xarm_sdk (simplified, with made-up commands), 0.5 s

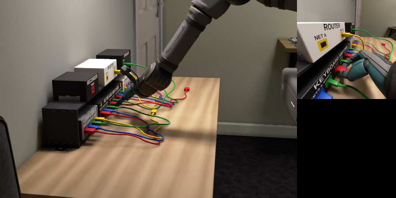R 646 -191 801, 74 -5 -67, -3 -100 3, 5, tips 12 28 104, 13 54 105, 6 38 53. Base. Camera 334 1009 1165, 17 -95 -28, -98 -17 -1
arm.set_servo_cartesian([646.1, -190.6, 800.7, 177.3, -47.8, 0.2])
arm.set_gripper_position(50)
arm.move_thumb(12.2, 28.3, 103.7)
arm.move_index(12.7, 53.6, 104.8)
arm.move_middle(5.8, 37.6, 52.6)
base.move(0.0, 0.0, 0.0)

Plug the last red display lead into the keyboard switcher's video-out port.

arm.set_servo_cartesian([658.3, -187.1, 799.5, 177.4, -47.9, 0.7])
arm.set_gripper_position(0)
arm.move_thumb(16.4, 58.2, 87.7)
arm.move_index(18.8, 22.5, 88.8)
arm.move_middle(5.8, 37.6, 52.5)
base.move(0.2, 0.1, 0.0)
